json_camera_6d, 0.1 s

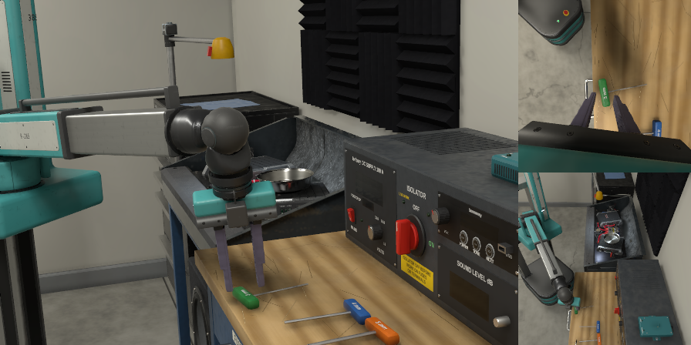R -25 181 1251, 10 91 39, 99 -14 7, 42. Camera 1340, -5 -98 -22
{"arm": {"position": [-0.025, 0.181, 1.251], "rotation": [-0.124, -0.381, 0.916, 0.987, -0.142, 0.075], "gripper": 0.042}}

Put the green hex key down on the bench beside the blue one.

{"arm": {"position": [-0.019, 0.184, 1.249], "rotation": [-0.347, -0.255, 0.902, 0.938, -0.111, 0.329], "gripper": 0.042}}
